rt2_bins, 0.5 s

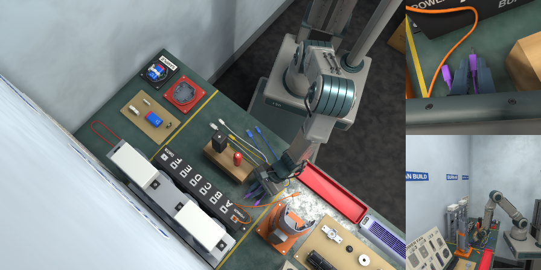R 531 -45 23, 56 -43 -71, -61 -79 0, 10. Camera 804 -52 1351, -30 -17 -94, -37 93 -5

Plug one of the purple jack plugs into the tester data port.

0 121 127 177 118 117 111 255
